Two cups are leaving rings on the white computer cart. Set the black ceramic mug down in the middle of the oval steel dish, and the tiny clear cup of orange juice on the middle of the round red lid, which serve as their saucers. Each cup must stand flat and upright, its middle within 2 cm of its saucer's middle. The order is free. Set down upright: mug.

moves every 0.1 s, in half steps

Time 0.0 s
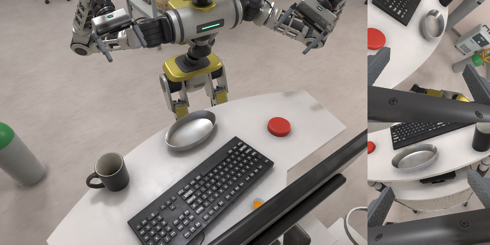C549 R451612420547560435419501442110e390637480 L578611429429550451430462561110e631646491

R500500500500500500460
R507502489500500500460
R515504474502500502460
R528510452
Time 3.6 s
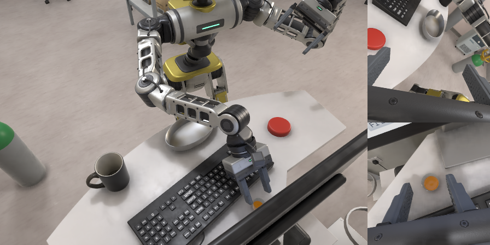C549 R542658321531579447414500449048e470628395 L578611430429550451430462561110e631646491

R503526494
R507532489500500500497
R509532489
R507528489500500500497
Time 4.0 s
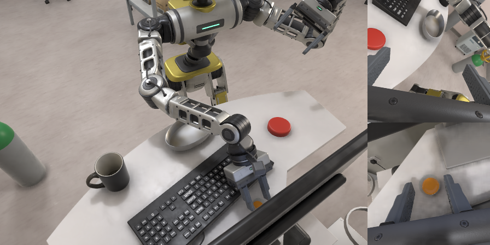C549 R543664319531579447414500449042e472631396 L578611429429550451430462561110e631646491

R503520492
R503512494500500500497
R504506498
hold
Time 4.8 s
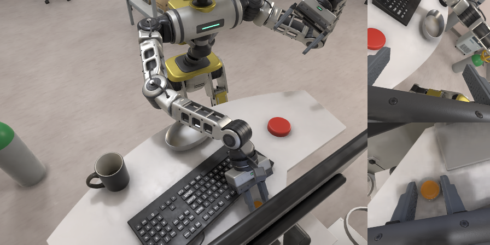C549 R544667317531579447414500449035e475632396 L578611429429550451430462561110e631646491

R500498502500500500497
R498500500
R500500500500500500497
hold
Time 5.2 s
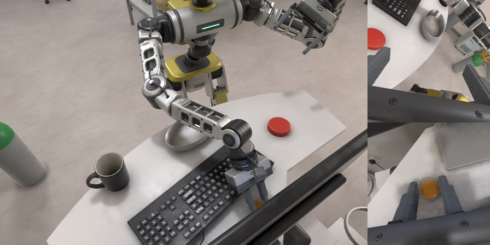C549 R544667318531579447414500450031e474632396 L578611429429550451430462561110e631646491

R500500500
hold
hold
R500500500500500500496
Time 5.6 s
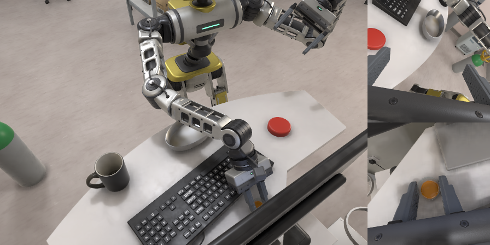C549 R544667318531579447414500449031e474632396 L578611429429550451430462561110e631646491

R500500500500500500509
R500498500
R498488502
R497474506
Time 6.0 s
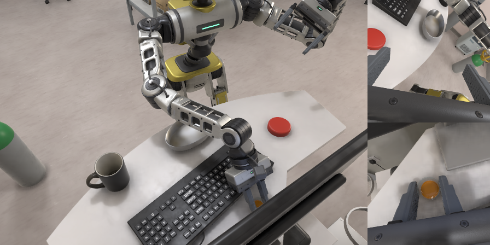C549 R544665318531579447414500449031e474631396 L578611429429550451430462561110e631646491

R493456511500498500500
R494442519500496500500
R501434536500492500500
R511434555500490500500
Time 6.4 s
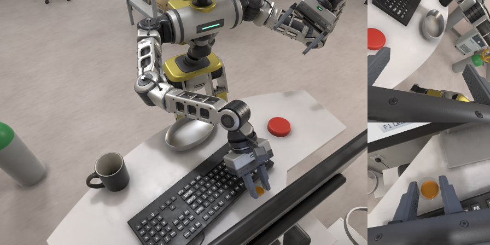C549 R543654322533579448415500447031e470627395 L578611429429550451430462561110e631646491

R526456575500488500500
R537480586500488500500
R542496591502488502500
R544500591502488502500
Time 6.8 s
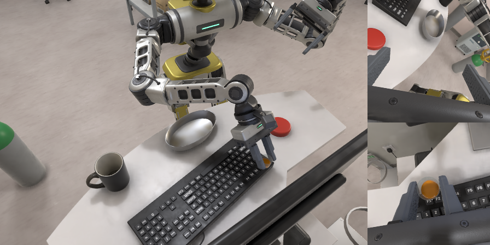C549 R551648342538579451421500439031e466626395 L578611429429550451430462561110e631646491

R546502593500488500500e508496499
R546502593500488500500
R546500591502488500500
R546500591502488500500
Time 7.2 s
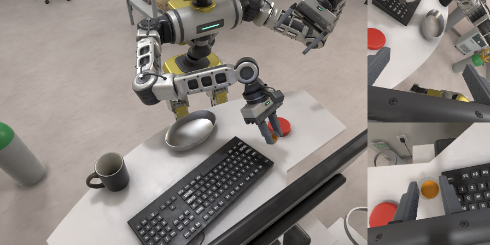C549 R560648362542579455426500432031e468626395 L578611429429550451430462561110e631646491

R546502591500490500500
R546502591500488500500
R545508585500488500500
R542518575500490500500
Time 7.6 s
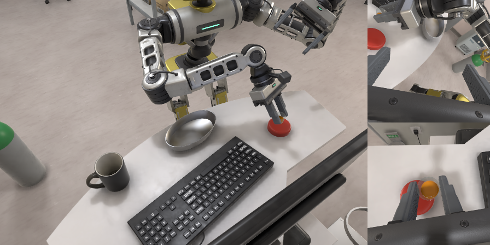C549 R570649381545578458432500426031e475626396 L578611429429550451430462561110e631646491

R535536550502492500500
R526544527502492500500
R515538508500494500500
R508526501
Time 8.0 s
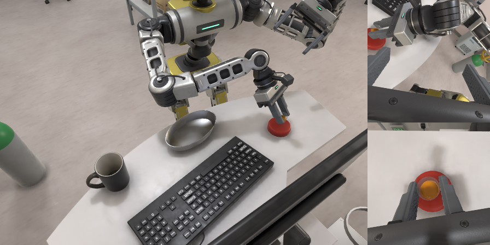C549 R575657387547579460436500423031e479630397 L578611429429550451430462561110e631646491

R504512498500498500500
hold
hold
hold
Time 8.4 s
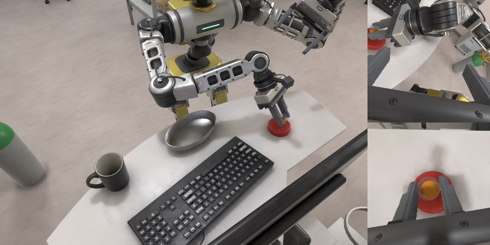C549 R575658387547579461437500423031e479631397 L578611429429550451430462561110e631646491

hold
hold
hold
R500506500
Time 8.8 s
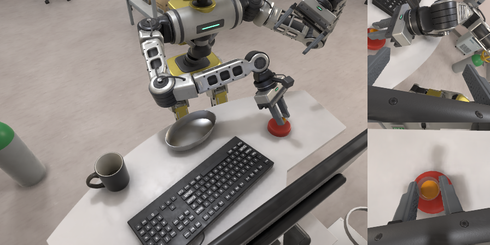C549 R575658387547579461436500423031e479631397 L578611429429550451430462561110e631646491

R500514500
R500516502
R498514502
R498510500
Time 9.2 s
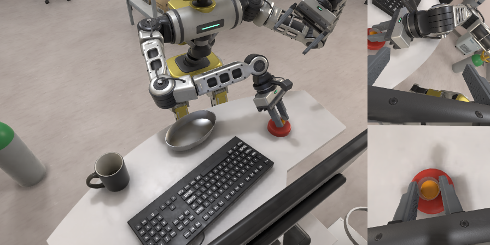C549 R575662387547579461436500423031e479632397 L578611429429550451430462561110e631646491

R500506500
R500504500
hold
R500502500
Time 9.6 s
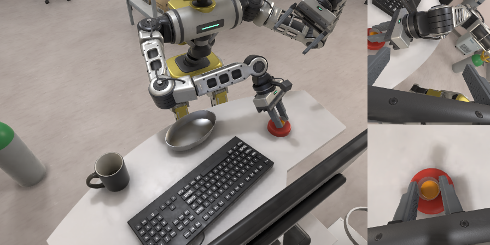C549 R575662387548579461436500423031e479633397 L578611430429550450430462561110e631646491

hold
hold
hold
hold
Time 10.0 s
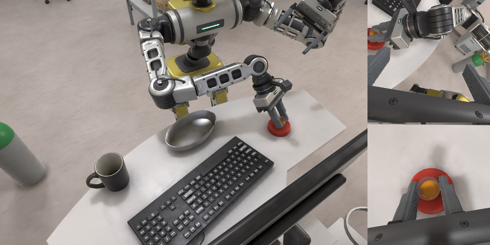C549 R575662387548579461436500423031e479633397 L578611430429550451430462561110e631646491

hold
hold
hold
R500502500500500500523
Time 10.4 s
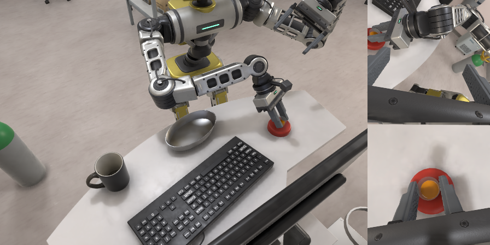C549 R575662387548579461436500423031e479633397 L578611430429550451430462561110e631646491

hold
hold
hold
R498490502
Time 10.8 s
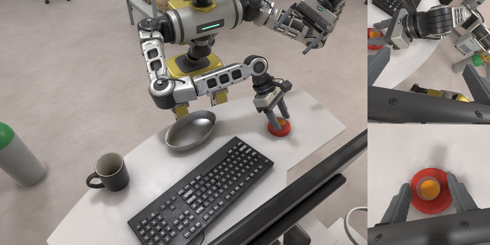C549 R575662387547579461436500423054e479633397 L578611429429550451430462561110e631646491

R495472505
R487446508500504500500
R479422513502508502500
R465410511504514501500
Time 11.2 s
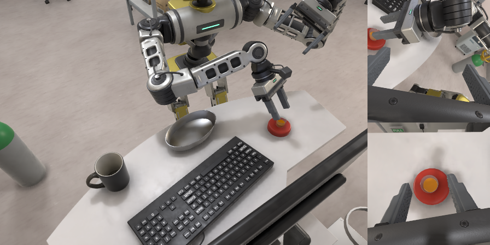C549 R571649389546579460433500425054e479627396 L578611429429550451430462561110e631646491

R446412503506520501500
R424430488508526503540
R408454475508526503540
R401476464508526503540
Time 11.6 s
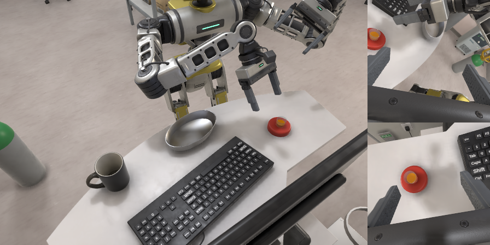C549 R554636385537582457421503439100e471620395 L578611430429550451430462561110e631646491

R396490457508526503519
R395498455506526503500
R396502457506526503500
R396500457508526503500
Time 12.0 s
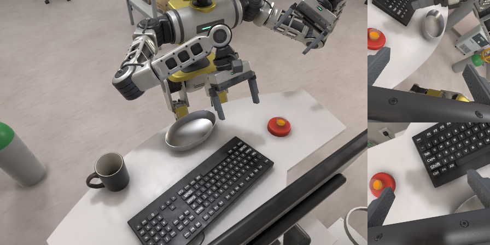C549 R532635376527585455411505455110e455620395 L578611429429550451430462561110e631646491

R394500457508526503500
R396500459506526503500
R396500459506526503500
R396500457508526501500
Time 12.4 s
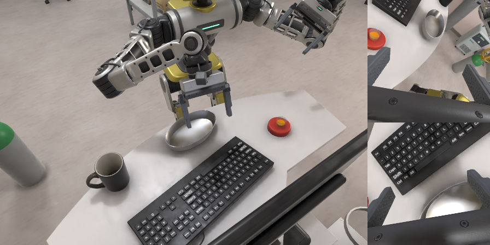C549 R509635366517588456404505474110e439621398 L578611429429550451430462561110e631646491

R396498457508526501500
R396498457506526503500
R396498459506526503500
R396500459508526503500
